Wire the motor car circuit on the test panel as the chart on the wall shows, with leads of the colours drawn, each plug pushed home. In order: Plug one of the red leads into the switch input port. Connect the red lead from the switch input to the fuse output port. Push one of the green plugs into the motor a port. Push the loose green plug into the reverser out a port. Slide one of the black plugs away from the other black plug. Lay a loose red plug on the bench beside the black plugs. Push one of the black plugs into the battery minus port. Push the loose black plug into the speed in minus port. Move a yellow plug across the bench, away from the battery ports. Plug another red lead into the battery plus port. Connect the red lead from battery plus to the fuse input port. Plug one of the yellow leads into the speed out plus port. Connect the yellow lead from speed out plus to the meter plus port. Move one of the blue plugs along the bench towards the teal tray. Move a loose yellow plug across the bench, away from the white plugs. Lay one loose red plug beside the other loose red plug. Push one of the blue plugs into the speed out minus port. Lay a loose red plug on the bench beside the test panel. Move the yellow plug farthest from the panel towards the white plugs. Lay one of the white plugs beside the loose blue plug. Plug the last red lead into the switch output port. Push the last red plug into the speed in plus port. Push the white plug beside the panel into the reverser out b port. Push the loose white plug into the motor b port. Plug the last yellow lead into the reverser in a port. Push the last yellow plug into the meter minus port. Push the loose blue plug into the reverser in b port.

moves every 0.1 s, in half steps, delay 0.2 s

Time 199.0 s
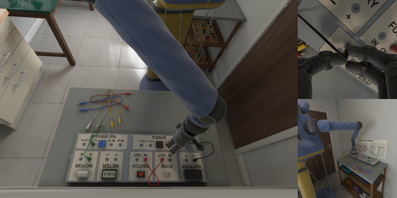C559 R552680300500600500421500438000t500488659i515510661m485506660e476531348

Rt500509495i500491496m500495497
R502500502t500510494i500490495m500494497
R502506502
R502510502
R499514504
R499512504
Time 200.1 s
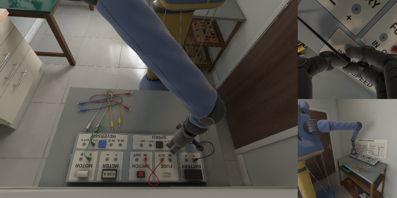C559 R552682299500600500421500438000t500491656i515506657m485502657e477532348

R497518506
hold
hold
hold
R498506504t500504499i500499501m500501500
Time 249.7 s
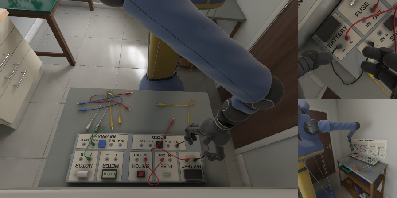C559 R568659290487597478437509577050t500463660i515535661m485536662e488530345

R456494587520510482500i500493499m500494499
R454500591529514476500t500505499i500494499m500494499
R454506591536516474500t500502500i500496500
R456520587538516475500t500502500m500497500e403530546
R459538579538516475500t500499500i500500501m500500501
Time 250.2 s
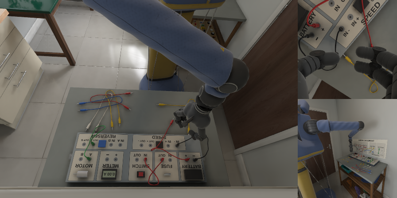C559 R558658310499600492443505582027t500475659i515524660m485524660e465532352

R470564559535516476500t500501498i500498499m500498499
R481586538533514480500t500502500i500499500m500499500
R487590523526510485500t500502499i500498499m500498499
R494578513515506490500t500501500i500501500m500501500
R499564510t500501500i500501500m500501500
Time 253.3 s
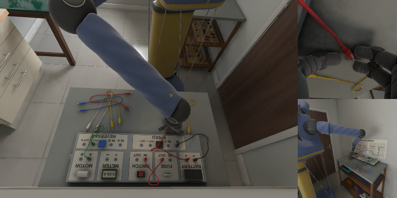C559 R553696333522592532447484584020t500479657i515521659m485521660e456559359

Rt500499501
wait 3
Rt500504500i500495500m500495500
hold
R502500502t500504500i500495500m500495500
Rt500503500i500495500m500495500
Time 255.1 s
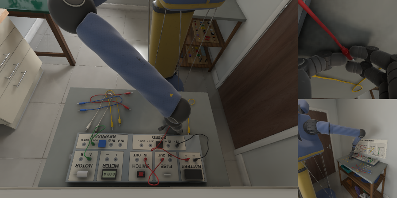C559 R552696333522592532448484584000t500488657i515512659m485507658e456559359

R502496502i500490496
R502490502
R500480500
R498470498t500503499i500492497m500501501
R498464498t500502500i500494498m500502502
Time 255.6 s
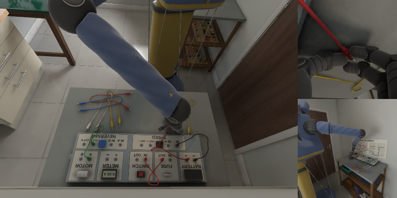C559 R553695333522592532447484584000t500489657i515512660m485503657e456559359

R500458498t500502499
R502460498
R502478500i500493496
hold
hold
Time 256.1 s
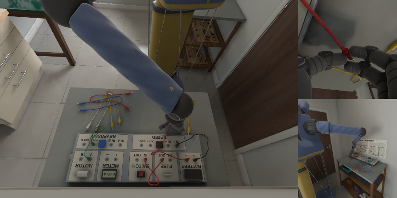C559 R552686332522592531448484584000t500488658i515512661m485505658e453554360

hold
R500468498499502506500
R499440494498506512500
R501422490495512524500
R500418488491518535500t500504498i500492496m500499499e540440475
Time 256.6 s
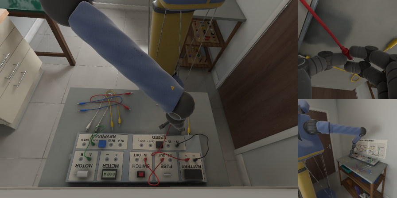C559 R552683332521593531448483584000t500488658i515512660m485505659e453552359

R499418478486524543500t500505498i500491495m500498499e561436466
R494428467484526546500t500506497m500498498e580434462
R490446454482526546500t500507496i500490494m500497498e602418457
R485460442480526546500t500507496e626402458
R482474435476526547500i500489494e644408462
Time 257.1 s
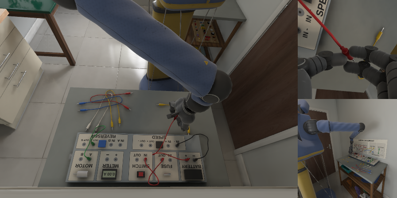C559 R550663326496598520471480594000t500488658i515511660m485504658e464536353

R478486433472526545500t500508496m500497499e637444471
R479492431470524543500i500488493e640464478
R474504432469524540500e635488483
R477510430465522538500e634502489
R476524432465518534500e630528493
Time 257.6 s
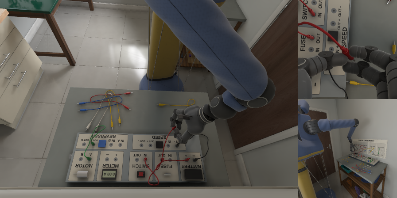C559 R543658308461592504501496600000t500489658i515511660m485502657e498516344

R483540447472512527500e605554495
R490556466479508520500
R494558483487504510500
R497550494
R498528500
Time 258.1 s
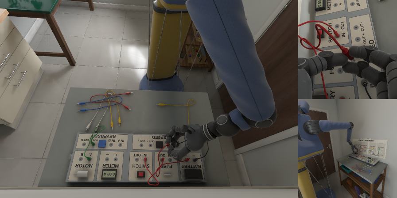C559 R537667291438578491515523596000t500489658i515511660m485502657e525524343

Rt500506497i500489493m500499499
R504498502t500503499i500491495m500501501
Rt500502500i500492495m500502501
hold
hold
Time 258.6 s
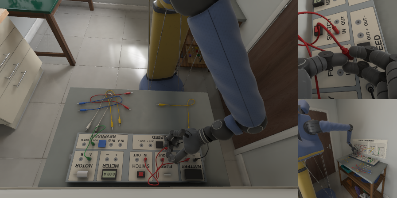C559 R536674290437577489515526595000t500489658i515511660m485502657e528531343

R500498502
R500498500
hold
hold
hold
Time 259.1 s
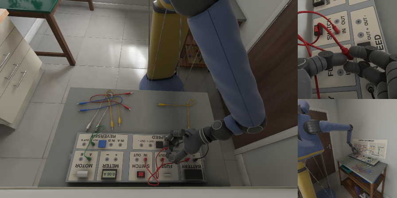C559 R536675290437577489515526595000t500488659i515511660m485504658e528531343

R510504485496504499500
R518512466492510499500
R522516458490510499500
R519518462492508499500t500505497i500494498
R513520477494504499500t500506496i500493497m500499499
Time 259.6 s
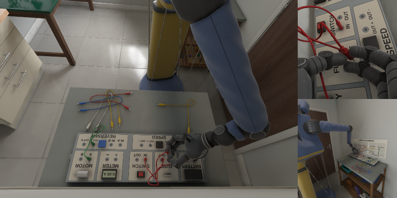C559 R539677285437577489520529594000t500488659i515511660m485504658e531534343

R507522493t500505497i500494497
R502512498m500500501
hold
hold
hold
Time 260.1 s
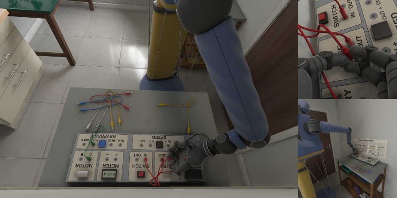C559 R541682280437577489523532592000t500489659i515512661m485504658e537542344

hold
hold
R501496504
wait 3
R500498502
R499502504
R501504504
R502504502
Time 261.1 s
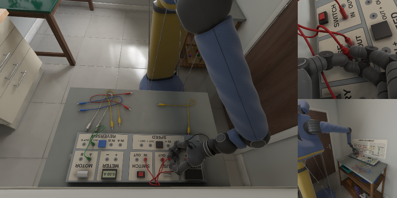C559 R541682280437577489522532592000t500489659i515512661m485504659e537542344

R502502502
R500502502
R500502500
R500502500
R502502502
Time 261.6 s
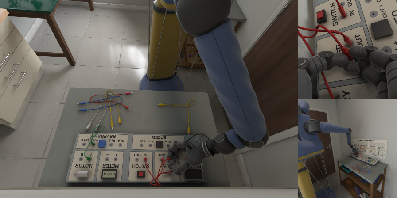C559 R541684280437577489522532592000t500489659i515512661m485504659e537544344

R502502502
R502502502i500493497m500499499
R501496504t500506497i500492497m500498499
hold
hold
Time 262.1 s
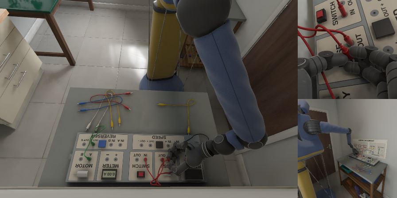C559 R541685279437577489522532592000t500489658i515512661m485504658e537545344

Ri500492496
hold
hold
R502498502t500505497i500493497m500501500
R503500504500502502500
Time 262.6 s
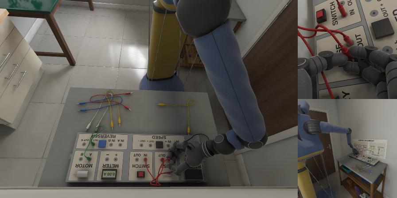C559 R541685280437577488522532592000t500489659i515512661m485503658e537545344

R503502504502502498500m500499500
R505500505503498492500t500506496i500492496m500498499
R505498505504496488500t500507496i500492496
R507498505506494487500t500508495i500491495m500498498
R509500505506494487500t500509494i500490495m500497498
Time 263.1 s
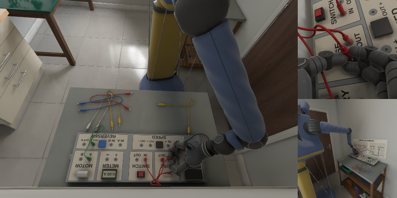C559 R542685280439579489523530593000t500488659i515511661m485503658e536544344

R509500507506496487500t500510494
R509500507506496487500
R509500505506494485500m500497499
R507500505506496487500t500511493i500489494
hold
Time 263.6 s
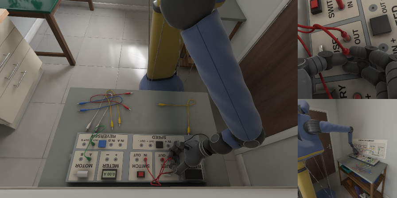C559 R543685281449586491522523595000t500488659i515512661m485501657e527539343

hold
R507500505
R509502505500498498500t500516490i500484492m500494496
R507508507501498492500t500519488i500482490m500492495
R503512506504498488500t500519487e464520501
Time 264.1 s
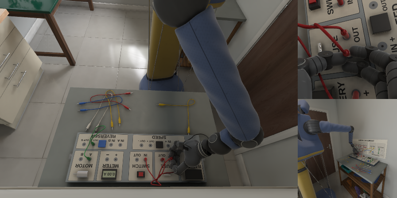C559 R544685281453588492521520596000t500488659i515512662m485500657e523538342

R501516506506496485500i500481489m500493495e445530503
R501518506507494481500e441524502
R503518506505492478500e433528503
R505520507505494478500e432532507
R505522507504496482500e453532506
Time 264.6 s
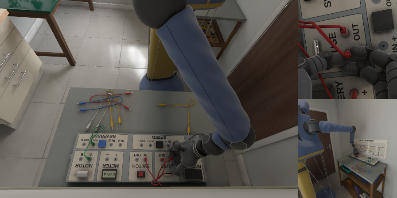C559 R544687281465593494519514597000t500488659i515512661m485499657e512540342

R505520507503496490500
hold
hold
R507512509i500481490
R507508509t500509493i500490494m500503499
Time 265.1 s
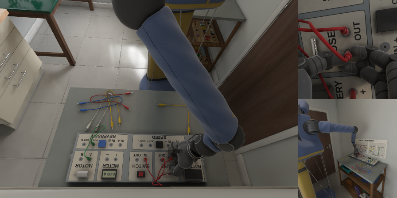C559 R544689281474596495518510598000t500488659i515513661m485499657e501542343

R507500509500500498500t500490499i500509499m500517503
R507492509t500478503i500521500m500533505
R505476507t500477504i500522501m500531506
R503464506t500478502i500516501m500527504
R505454507t500485500i500507500m500523501
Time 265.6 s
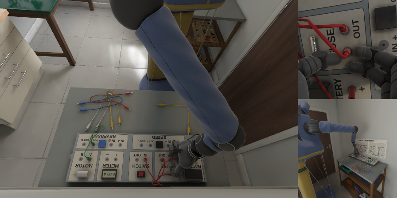C559 R545688281475597495518509598014t500479659i515520661m485511657e499542344

R509448505t500490499m500518500
R515440506t500496499m500514500
R519436507t500500499
R520434505t500502499m500502500
R522436505502500500500t500503499m500492500e512464498
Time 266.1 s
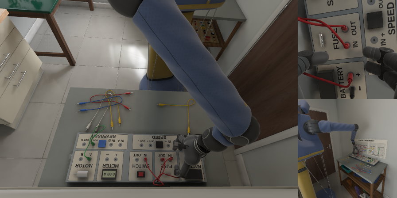C559 R547676282475597495518510598062t500455660i515536661m485544661e497534344

R520440505t500505500m500489500
R518450504t500505501
R509472505m500495500
Rt500502501
Rt500501500
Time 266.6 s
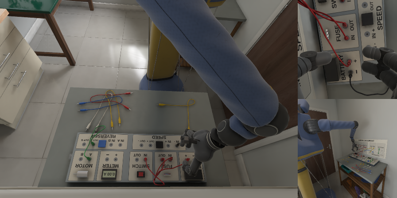C559 R552660283475597495518509598053t500461660i515536661m485537661e497524344

hold
R501496508t500504498i500495499m500495499
R498496534t500512499i500488499m500487499
R494496562500496500500
R493496574506478503500i500494499m500494499
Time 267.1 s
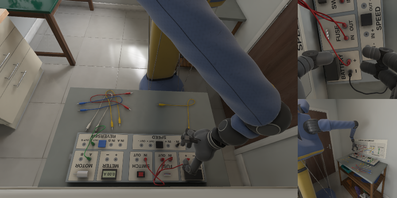C559 R552659284475597496518509598046t500465659i515533661m485533661e497523344

R493494572514460504500t500504500i500494500m500495500
R495496568518448504500m500496500
R494496566520444505500e498482502
R494496562522444505500t500499499i500499499m500499499e500478502
R494496560520444505500t500502498i500497499m500497499
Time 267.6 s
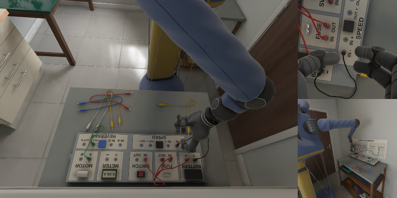C559 R550659303474596496485500599023t500476659i515521660m485521660e489519345

R495496558520444505500t500502500i500499500m500499500
R495496556522444505500t500502499i500498499m500498499
R495496554522446505500t500501500i500501500m500501500
R495496554522444503500
R495496552522444503500t500500501m500501501e506484501
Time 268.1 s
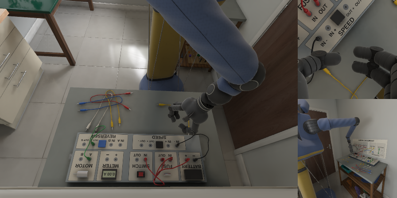C559 R548658318471596499436481575019t500478658i515519660m485519659e489513346

R495496552520446503500e512486500
R497498552522446503500e510490499
R497498552522444503500e510494499
R495498552522444501500e506490501
R495500554524444501500
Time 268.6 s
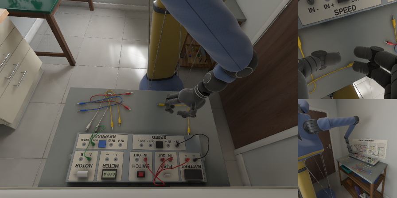C559 R546658332468595501409469526020t500478659i515520660m485520660e490509346

R495502554524446501500
R495506554522446501500
R495510554522446501500
R495518554524446501500
R496530548524446501500
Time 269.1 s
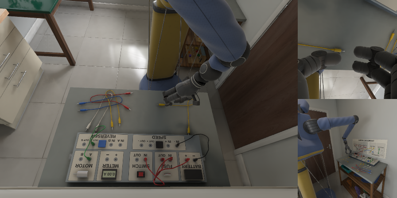C559 R544660347466594503410469469020t500478659i515520660m485520660e493506346

R497542542524446501500e501556492
R500554532524448499500e499570492
R497564522522452499500e515558492
R500570516512468500500e517562492
R500574514504486501500e492592497
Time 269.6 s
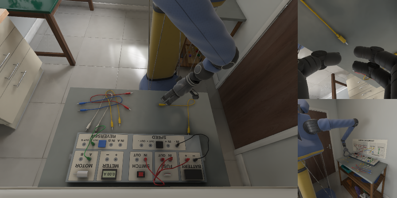C559 R542670357463593506436479426020t500478659i515520660m485520660e496516344

R500568512
R499554508500500498500
R502526502
hold
hold
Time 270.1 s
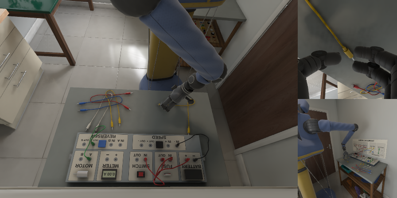C559 R542690360463593507448485416020t500478659i515520660m485520660e498534343

hold
R500498502
R498500504
R495504505
R493504505
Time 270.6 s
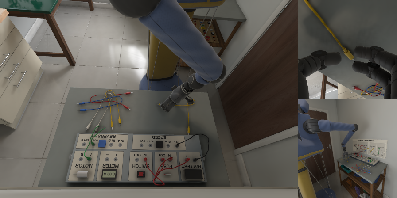C559 R542690360463593506447485416020t500478659i515520660m485520660e498535344

R493504505500498500500
R493502505
R493504507
R493504507
R493504505
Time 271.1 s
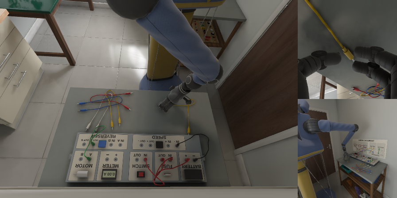C559 R540692361463593506448485416020t500478659i515520660m485520660e496536344

R493504505
R493504505
R495504505
R496506503
R498508504
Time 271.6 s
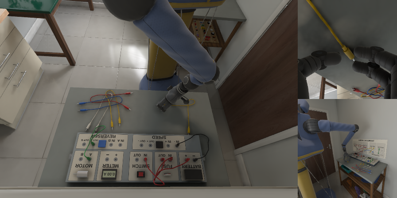C559 R538693362463593506448485416020t500478659i515520660m485520660e495537344

R498508504
R498506504e492518503
R498506504e485522504
R502496502e500498500
Ri500500501
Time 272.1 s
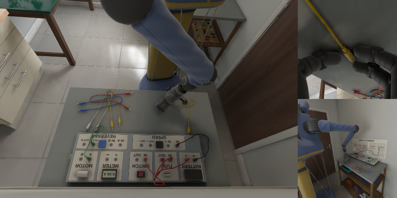C559 R537696362463593506448485416020t500478658i515520660m485520660e494539344

hold
hold
hold
R500498502
hold
